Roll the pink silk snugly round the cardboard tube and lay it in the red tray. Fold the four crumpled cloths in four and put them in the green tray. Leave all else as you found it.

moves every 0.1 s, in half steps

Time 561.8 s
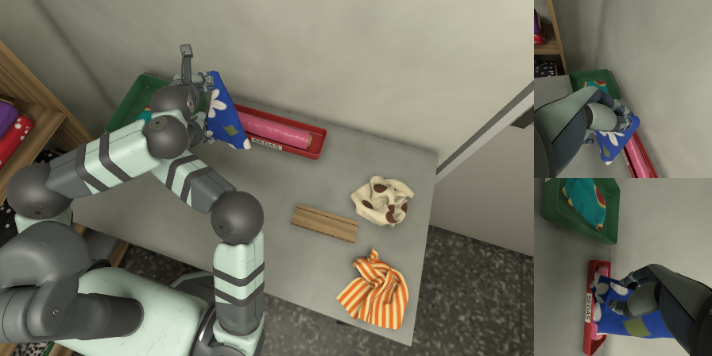C566 R461688368548587513474501596016t513526604i518554605m503554605r490553602e487632291 L467639375561546564579458455000t510464605i517458605m503458606r489461602e409619298

Rt500501500i500499500m500498500
Rt500502500i500499500m500498500
Rt500506499i500497499m500498500
Rt500499501i500499500m500498500r500498500
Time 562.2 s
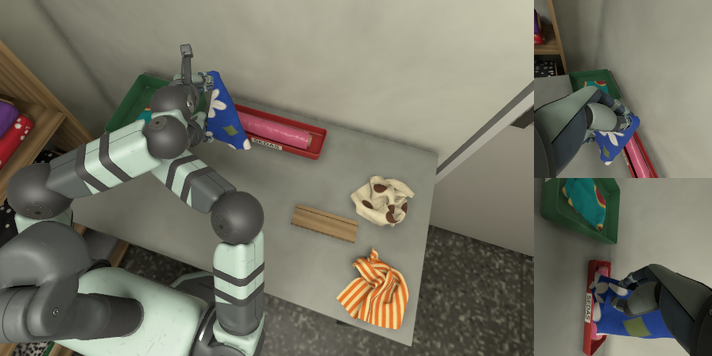C566 R461688368548587513474501596006t513532603i518549604m503552605r490553602e487632291 L467639375561546564579458455000t510464605i517458605m503458606r489461602e409619298

Ri500502501m500501500r500497500
Rt500501500i500499500m500499500
Rt500499500i500500501r500499500
Rt500501500i500499500m500500501r500499500
Rt500506499i500497499m500499500
Rt500500501i500499500m500498500
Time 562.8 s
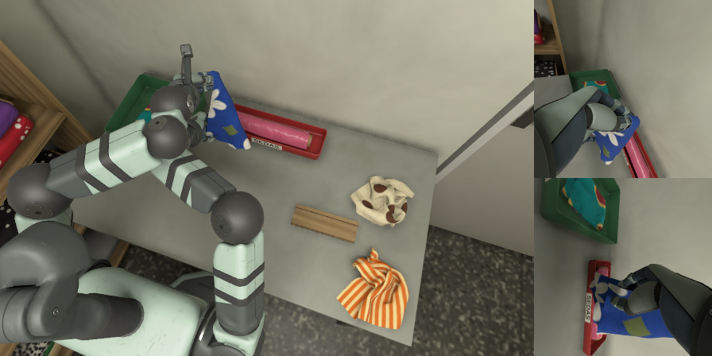C566 R461688368548587513474501596004t513533603i518548605m503551605r490549602e487632291 L467639375561546564579458455000t510464605i517458605m503458606r489461602e409619298

Rt500503499i500497499m500498499
Rt499498501i500501501m500499500r500499500
Rt500502500i500497500m500496500r500495500
Rt500502501i500497501
Rt500504500i500495500m500495500r500495500
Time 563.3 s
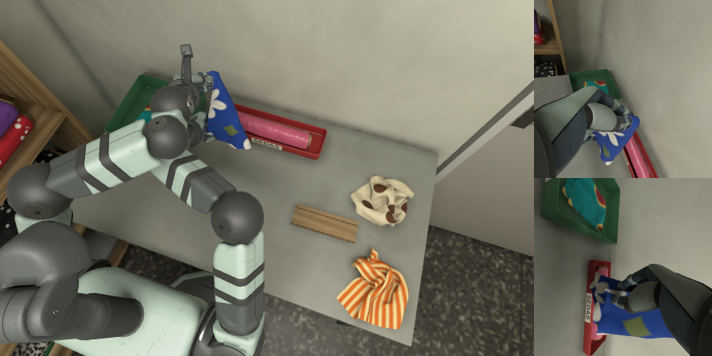C566 R461688368548587513474501596000t513533604i518546606m503546605r490545602e487632291 L467639375561546564579458455000t510464605i517458605m503458606r489461602e409619298

Rt500504500i500495499m500495500r500495500
Rt500505500i500493499m500495500r500495500
Rt500506500m500495500r500495500
Rt500503499m500494499
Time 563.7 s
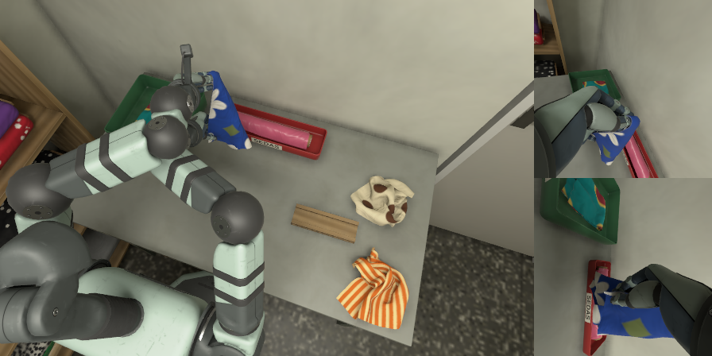C566 R461688368548587513474501596000t512533606i519543606m503543607r490539602e487632291 L467639375561546564579458455000t510464605i517458605m503458606r489461602e409619298

Rt501509497m500497498
Rt502518495i498491497m501494497
Rt503525491i498489495m501493496
Rt503525491i498488495m501491496
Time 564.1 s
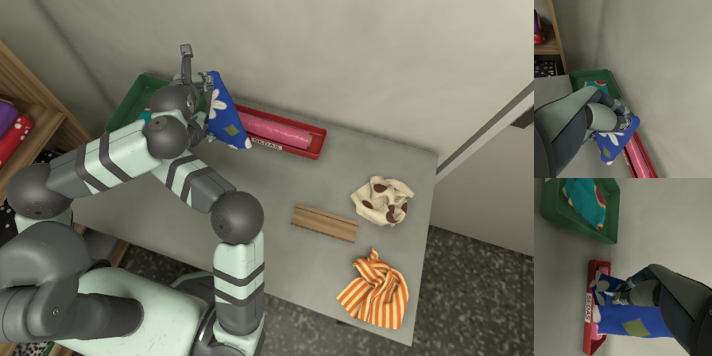C566 R461688368548587513474501596000t512534606i517543606m503543607r490538602e487632291 L467639375561546564579458455000t510464605i517458605m503458606r489461602e409619298

Ri499487495
hold
hold
hold
hold
